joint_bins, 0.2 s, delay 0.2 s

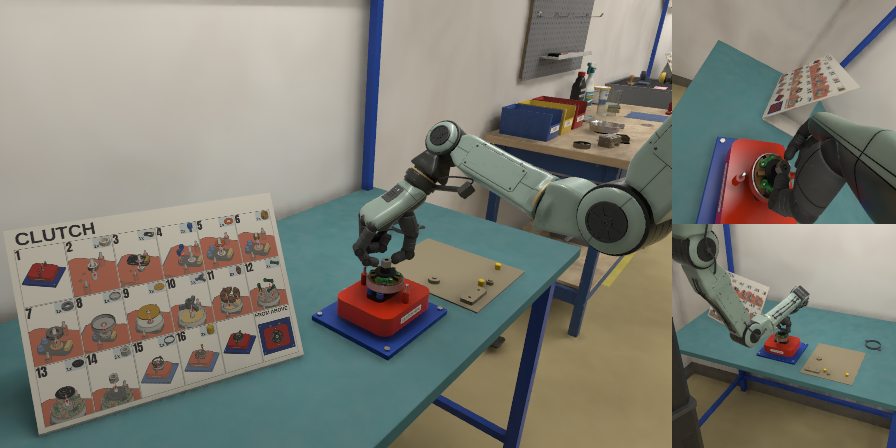R joints -7 20 81 35 -88 -70, 596 184 121, 1 -1 -100, 18 98 -1, 12, tips 22 34 129, 23 79 131, 8 52 89, -13 49 79. Torso joints 841. Base. Camera -148 694 587, 81 -43 -39, -46 -89 3

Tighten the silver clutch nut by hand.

122 152 88 121 105 67 27 128 128 128 128 128 128 128 128 128 128 128 128 128 128 128 128
